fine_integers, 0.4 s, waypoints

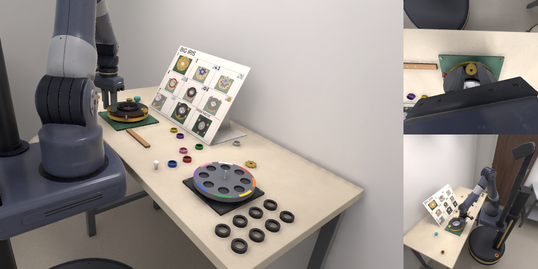R 284 322 60, 1 -1 -100, -32 95 -1, 31. Base. Camera -109 -676 468, 59 68 -43, 78 -61 9
28438,32163,6025,-5097,30933,-153,3057,0,0,0

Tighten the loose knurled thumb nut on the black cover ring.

28418,32222,6012,-3147,31191,-158,0,1,15,1
